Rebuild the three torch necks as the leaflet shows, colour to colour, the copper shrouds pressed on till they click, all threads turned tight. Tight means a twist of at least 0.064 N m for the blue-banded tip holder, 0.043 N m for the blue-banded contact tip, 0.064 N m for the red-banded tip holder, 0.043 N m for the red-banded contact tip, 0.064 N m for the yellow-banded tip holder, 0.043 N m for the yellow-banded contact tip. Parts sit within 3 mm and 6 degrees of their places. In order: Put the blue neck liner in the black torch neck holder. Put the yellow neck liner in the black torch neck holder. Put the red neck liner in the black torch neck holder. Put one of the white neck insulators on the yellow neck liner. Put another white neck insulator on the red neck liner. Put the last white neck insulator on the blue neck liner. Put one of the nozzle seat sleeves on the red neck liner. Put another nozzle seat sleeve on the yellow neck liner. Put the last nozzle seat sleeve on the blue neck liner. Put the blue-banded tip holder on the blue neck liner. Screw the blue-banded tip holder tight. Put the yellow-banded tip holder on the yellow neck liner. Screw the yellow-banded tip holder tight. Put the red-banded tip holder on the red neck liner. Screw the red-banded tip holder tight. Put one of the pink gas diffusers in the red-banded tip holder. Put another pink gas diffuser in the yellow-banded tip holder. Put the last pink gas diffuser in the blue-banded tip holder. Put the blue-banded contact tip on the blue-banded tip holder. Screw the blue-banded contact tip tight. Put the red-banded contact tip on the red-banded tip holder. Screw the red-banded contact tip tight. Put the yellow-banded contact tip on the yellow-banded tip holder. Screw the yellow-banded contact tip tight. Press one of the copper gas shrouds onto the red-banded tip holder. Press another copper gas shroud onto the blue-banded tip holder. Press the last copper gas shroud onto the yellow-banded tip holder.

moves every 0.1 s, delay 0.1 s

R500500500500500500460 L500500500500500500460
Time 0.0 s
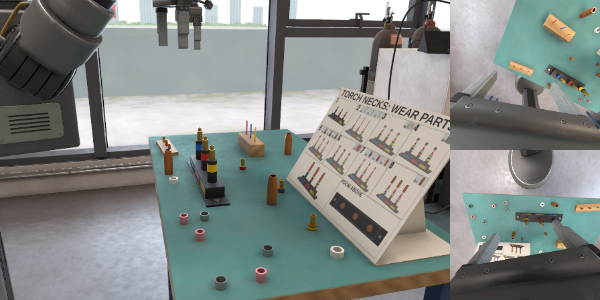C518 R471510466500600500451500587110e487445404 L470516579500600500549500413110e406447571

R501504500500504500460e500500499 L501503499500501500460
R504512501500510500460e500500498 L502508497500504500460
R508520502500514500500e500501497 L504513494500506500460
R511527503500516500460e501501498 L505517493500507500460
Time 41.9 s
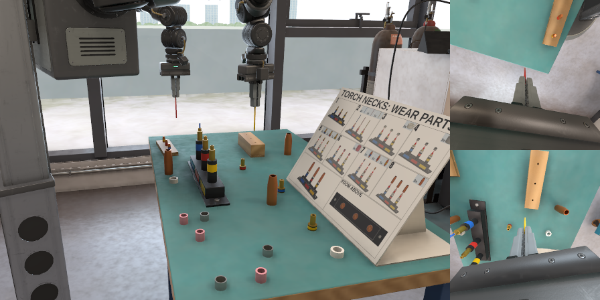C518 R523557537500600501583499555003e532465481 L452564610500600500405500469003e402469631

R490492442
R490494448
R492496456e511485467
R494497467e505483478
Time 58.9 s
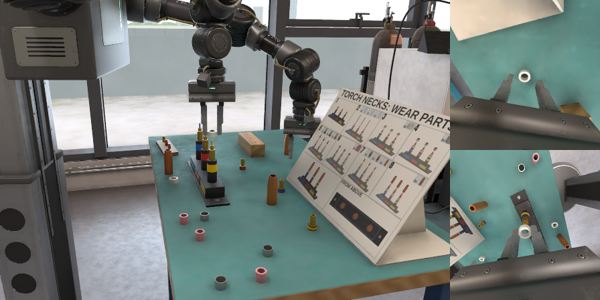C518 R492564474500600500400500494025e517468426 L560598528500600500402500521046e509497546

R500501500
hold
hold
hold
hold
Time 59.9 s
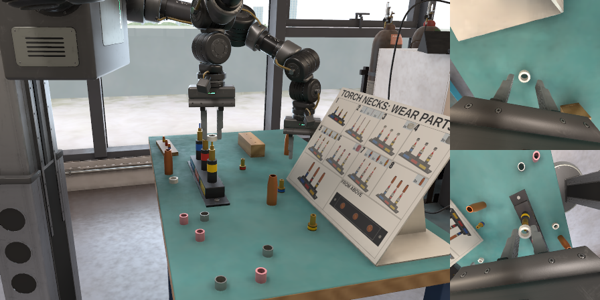C518 R492567474500600500400500494025e517471426 L560598528500600500402500521046e509497546

R500512500
R499508500500498500500
R499505500500492500500
R500503499500485500500
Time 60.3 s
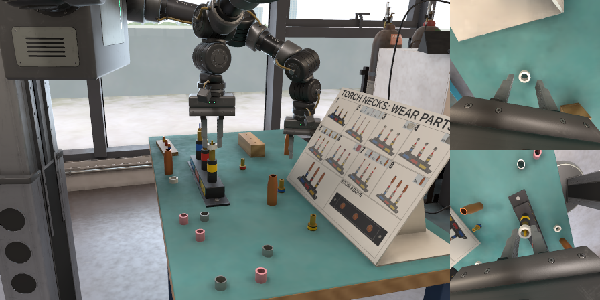C518 R492572474500600500400500492025e517474427 L560598528500600500402500521046e509497546

R501502500500481500500
R501501501500480500500
R500501501500479500500
R499501500500479500500
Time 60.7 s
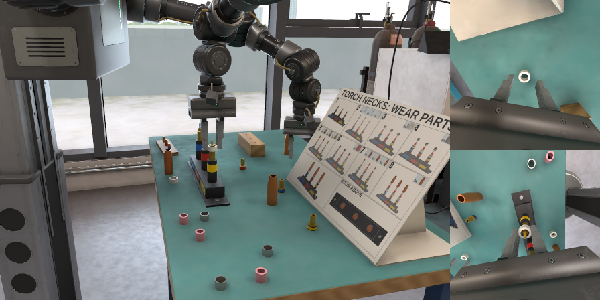C518 R492572475500600500405500468025e517474427 L560598528500600500402500521046e509497546

R499501500500480500500e500494502
R500501500500481500500
R500500500500487500500
hold
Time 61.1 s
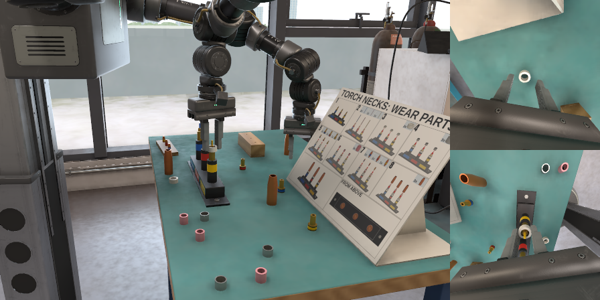C518 R492573475500600500417500444025e517473428 L560598528500600500402500521046e509497546

hold
hold
R500505500 L500504499
R500510500 L500508499
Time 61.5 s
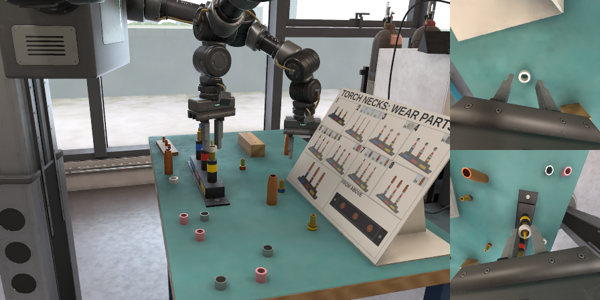C518 R492573475500600500419500442025e517473428 L560598528500600500402500521046e509497545

R500513499 L500512498
R500513499 L500511499
R500510500 L500508499
R500506500 L500505500
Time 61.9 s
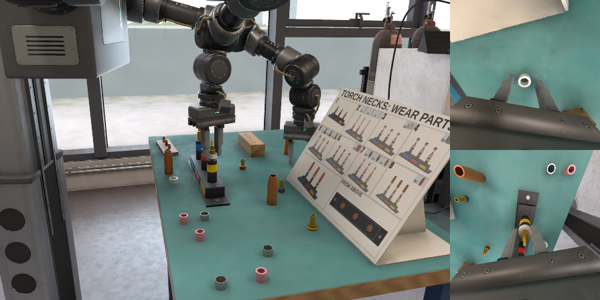C518 R492578474500600500419500442025e517478428 L560602527500600500402500521046e508501542

hold
R500501500
hold
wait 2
R500501500500500500517 L500500501500500500475
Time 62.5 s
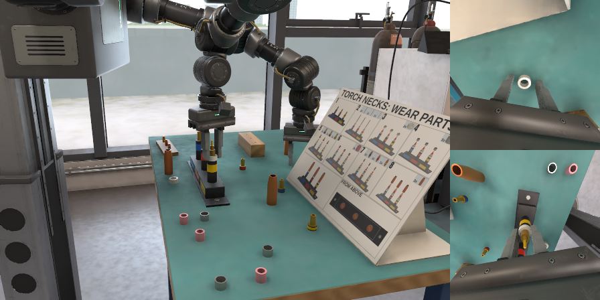C518 R492579474500600500419500442025e517478428 L560603527500600500402500521046e508502542

hold
L500500500
hold
hold
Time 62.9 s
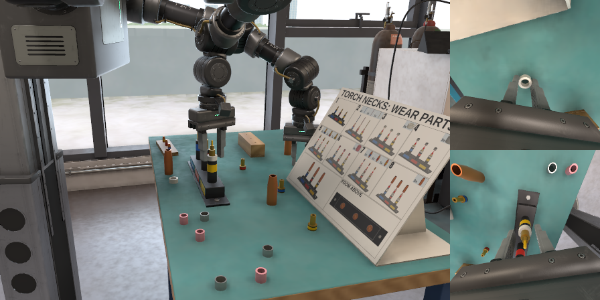C518 R493579475500600500419500442042e517478428 L560603528500600500402500521025e508502542

hold
R499496500 L499497500
R500491500 L499491500
R500481500 L494483498
R500470500 L485475493
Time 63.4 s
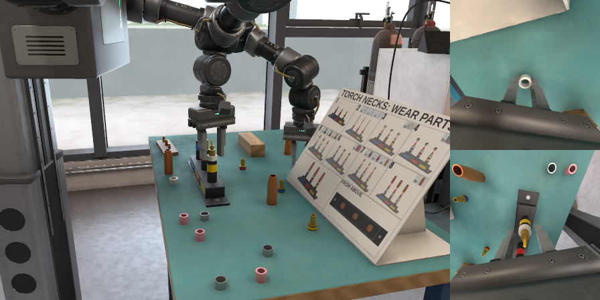C518 R493577474500600500419500442042e517476428 L560601528500600500402500521024e509498545

R500465499 L474468488
R500466496 L464463484
R503474486 L458461482
R508483471 L455462480e498471524
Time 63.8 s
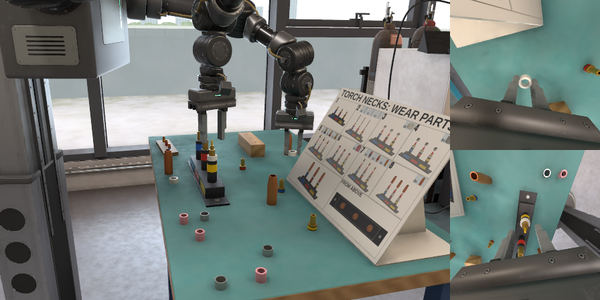C518 R493564473500600500419500442042e517465424 L549588523501600500402501521024e509487559

R512496457e501492457 L455463480e499473517
R515508448 L454464479e498475511
R515518446 L453465479
R514523448 L451467480e499472499
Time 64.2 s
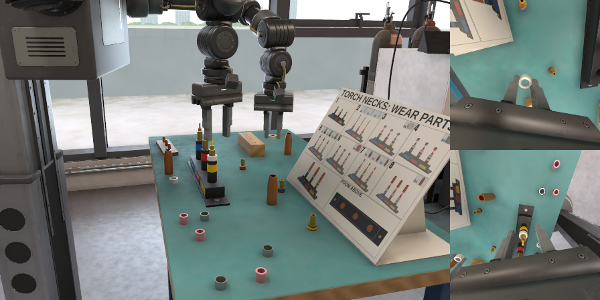C518 R498563457500600500419500442042e517465404 L532574515501600500402501521024e508477564

R512522455 L450471481e500471493
R510519462 L447474481e500474487
R507514472 L445480479e502483484
R505510481 L444485478e503489477
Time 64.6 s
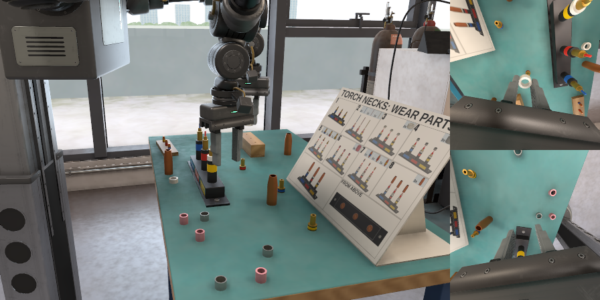C518 R503572440500600500419500442042e515471388 L512562507501600500402501521024e508467561

R503504491 L448490478e502483467
R501502496 L452497481e502485465
L461503485
L472510489
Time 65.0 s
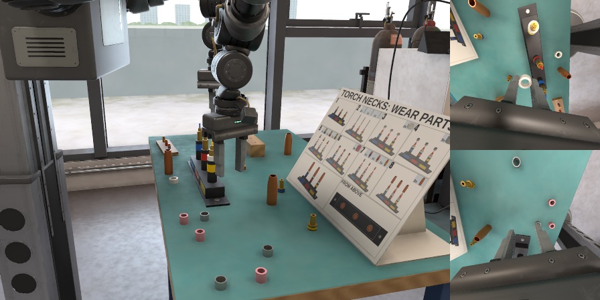C518 R503573436500600500419500442042e515472385 L493559499501600500402501521024e509462549

L485513494
R501500501 L494514498
L499510500
hold
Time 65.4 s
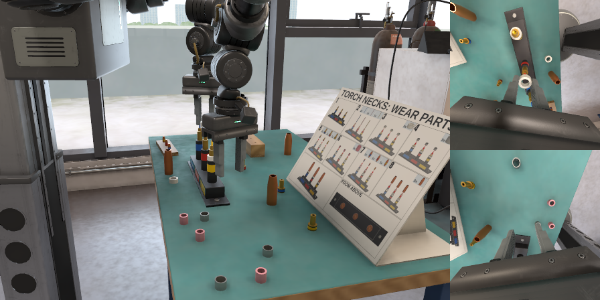C518 R504574436500600500419500442042e515472385 L487564497500600500402500521024e510467545

hold
hold
hold
hold
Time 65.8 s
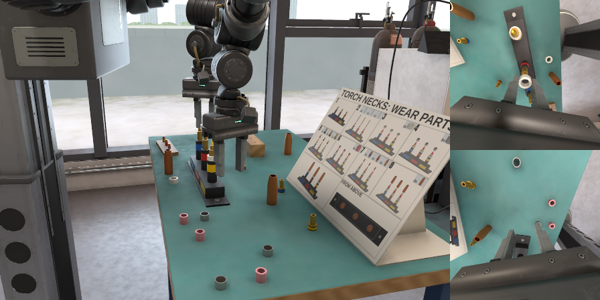C518 R504573436500600500419500442042e515472385 L487564497500600500402500521024e510467545

hold
hold
L500506500
L500512499
L500516499
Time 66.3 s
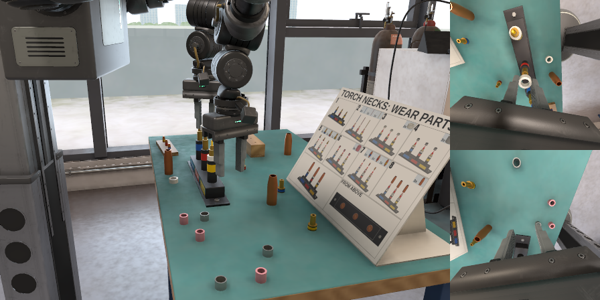C518 R503573436500600500419500442042e515472385 L487567496500600500402500521024e510469545

L501515500
L501511500
L500507500500501499500
L499505500500508499500
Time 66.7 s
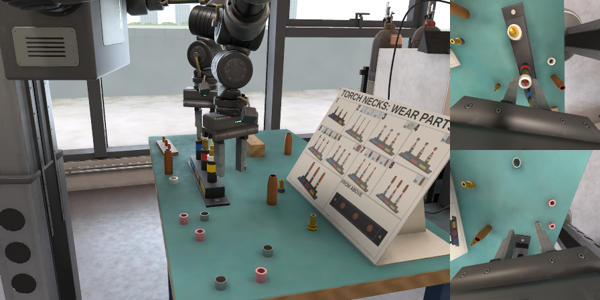C518 R504573436500600500419500442042e515472385 L488571496500600500402500521024e511474544

L499504501500515500500
L500502500500519500500
L500501500500520500500
L500501499500520500500e500497497
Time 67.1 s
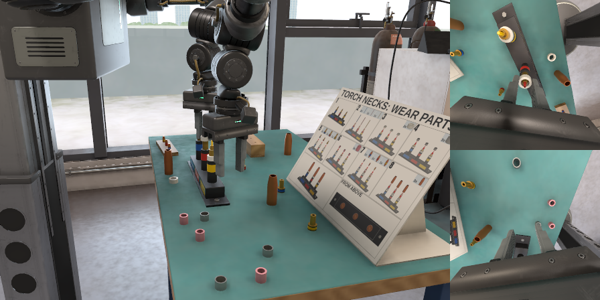C518 R504573436500600500419500442042e515472385 L487572496500600500410500543024e511474544

L500501500500520500500
L501500500500520500500
L500500500500519500500
L500500500500513500500
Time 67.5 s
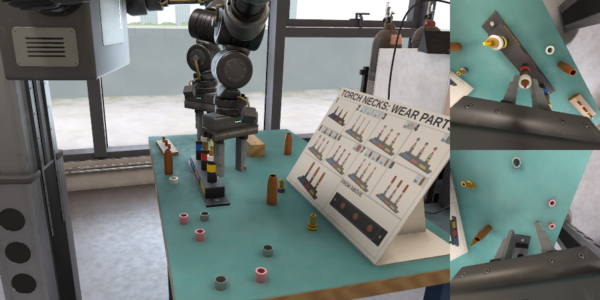C518 R504573436500600500419500442042e515472385 L488573496500600500425500566024e511474544

hold
hold
hold
L499505500
L500510501
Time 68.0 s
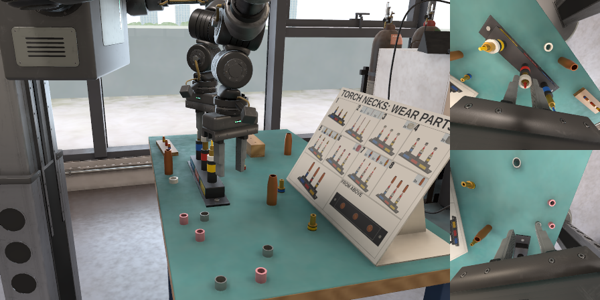C518 R504573436500600500419500442042e515472385 L487573496500600500428500569024e511474544

L500514501
L500513500
L500510500
L500506500
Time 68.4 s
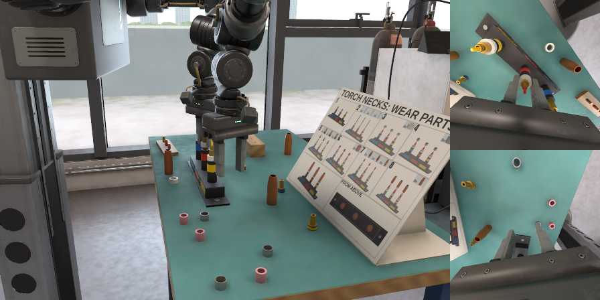C518 R504573436500600500419500442042e515472385 L488578496500600500428500569024e511479544

L499503500
hold
hold
L500501500500500500521
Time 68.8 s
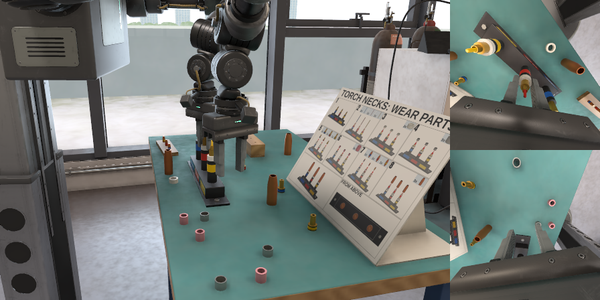C518 R504573436500600500419500442042e515472385 L487579496500600500428500569024e511479544

hold
hold
hold
R500500497 L500497500
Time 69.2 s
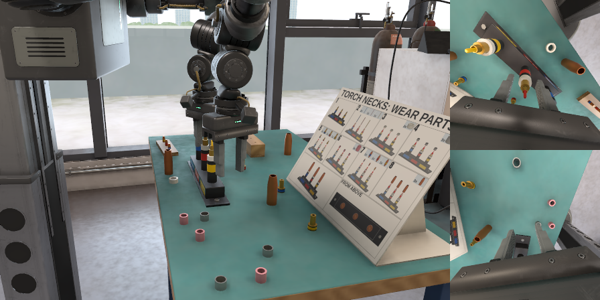C518 R504573436500600500419500442042e515472385 L488579496500600500428500569045e511480544

R500500490 L499492500
R501500483 L499484500
R501500478 L500475500
R500500479 L501467500
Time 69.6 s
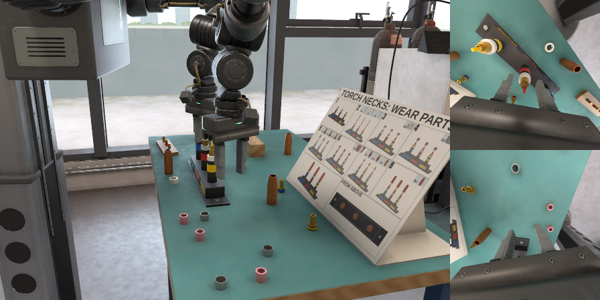C518 R504574431500600500419500442042e513472379 L487573497500600500428500569045e511475544

R500500484 L501463501e497464505
R500500492 L504464508e495464512
L510467518e493467525
R500500500 L515473528
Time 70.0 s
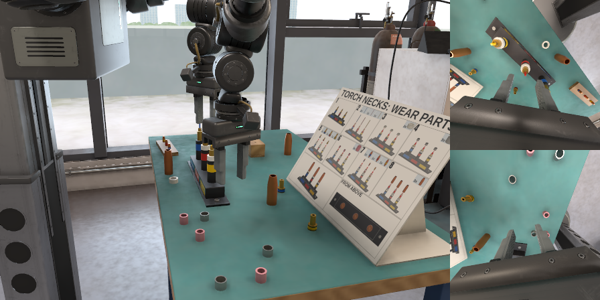C518 R504574426500600500419500442042e511472375 L489559499501600500428500569045e509461549

L519480534
L519488534
L517494529
L513498522
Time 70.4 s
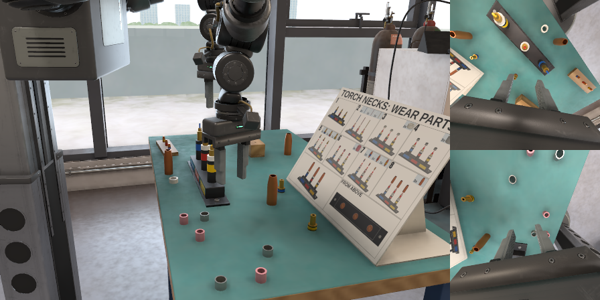C518 R504574426500600500419500442042e511472374 L496554512500600500428500569045e505457565

L509500514
L505500508
hold
hold
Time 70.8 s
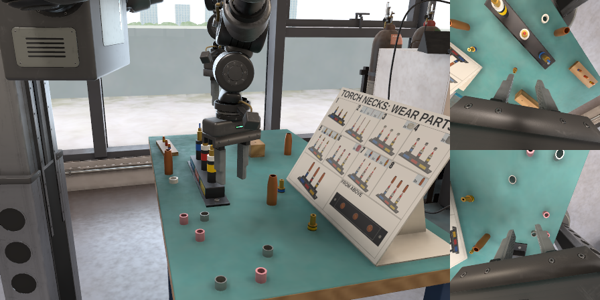C518 R504574426500600500419500442042e511472374 L499554516500600500428500569045e504457570

hold
B497500505
B487500519
R499499501 B475499537
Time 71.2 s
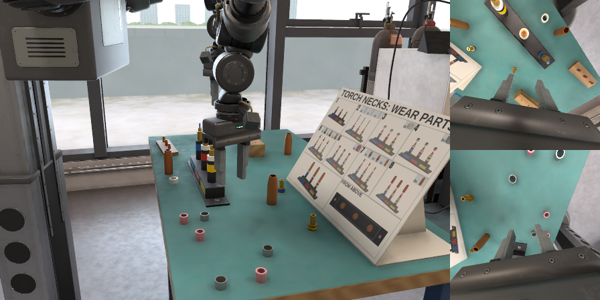C518 R504574428499600500420500440042e511472377 L497554518500600500426500568045e499457572

B467499550
R495497503 L494498503 B466498553
B471499545
B481499527
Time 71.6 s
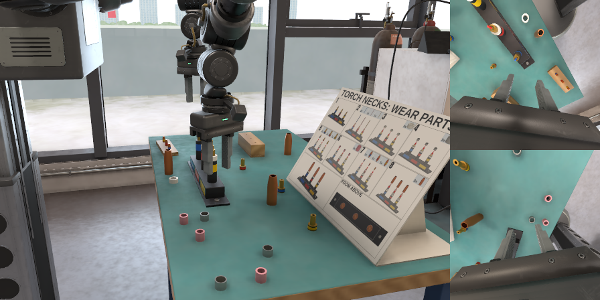C518 R494573443500600500430500429042e511472392 L473553530501600500417501556045e471457584

hold
R505503496
L504501498
hold
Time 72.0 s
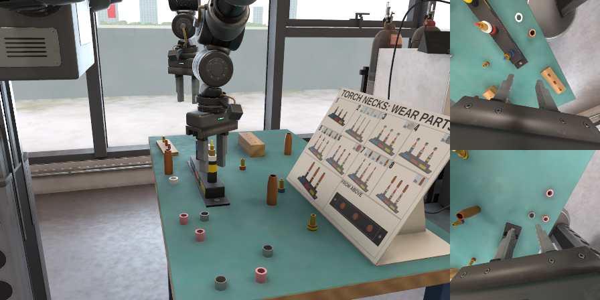C518 R495574442499600500430500428042e510472393 L473554530500600500417500555045e468457584

hold
hold
R501500500
hold
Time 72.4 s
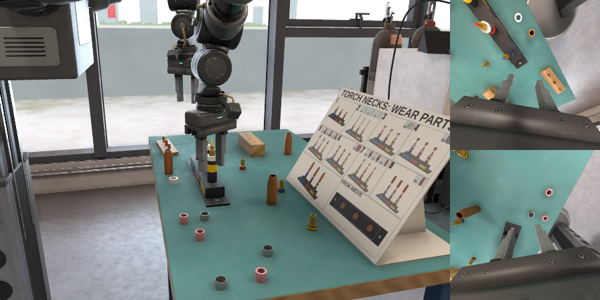C518 R494573443500600500430500428042e510472393 L472553530500600500416500555045e468457584

hold
hold
hold
L497504493500499500500
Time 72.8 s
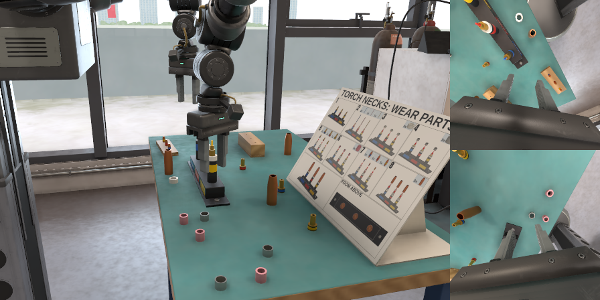C518 R494574443500600500430500428042e510472393 L472554530500600500417500555045e468457584

L497511484500498500500
L495520471500497500500
L492528462500497500500
L490535456500497500500
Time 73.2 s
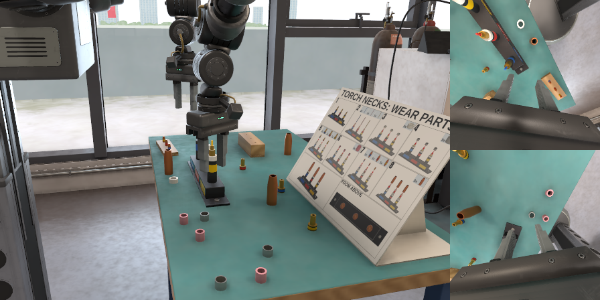C518 R494574443500600500430500428042e510472393 L471561521500600500415500552045e474463574

L489539454500497500500
L490542455500496500500
Re500500500 L490543457e511539451
L492544462499497499500e506538458
